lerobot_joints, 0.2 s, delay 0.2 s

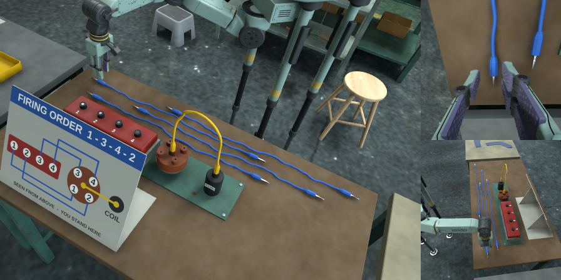R joints 29 113 -99 64 -70 91 -97, 864 24 928, 5 -5 -100, 77 64 1, 32. Torso joints 593. Base. Camera 940 1063 1742, -33 -56 -76, -92 36 13
{"j1.pos": 29.4, "j2.pos": 112.7, "j3.pos": -99.1, "j4.pos": 64.2, "j5.pos": -69.8, "j6.pos": 91.3, "j7.pos": -96.5, "grip.pos": 27, "t1.pos": 592.8, "forward.pos": 0.0, "left.pos": 0.0, "turn_left.pos": 0.0}

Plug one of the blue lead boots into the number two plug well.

{"j1.pos": 28.9, "j2.pos": 110.6, "j3.pos": -99.8, "j4.pos": 64.3, "j5.pos": -70.9, "j6.pos": 89.7, "j7.pos": -97.6, "grip.pos": 27, "t1.pos": 592.8, "forward.pos": -0.1, "left.pos": 0.0, "turn_left.pos": 0.0}
